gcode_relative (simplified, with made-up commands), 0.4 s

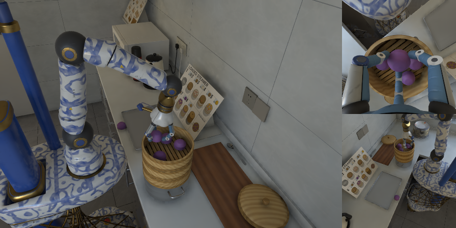R 350 -62 292, -18 13 -97, 90 42 -11, 47, tips 0 -31 146, 27 16 146, -27 15 146. Base. Camera 121 -741 968, 31 72 -62, 93 -37 3

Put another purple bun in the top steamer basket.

G91 G1 X0.0 Y-1.8 Z-3.5 A0.2 B0.4 C-0.1 S31.9
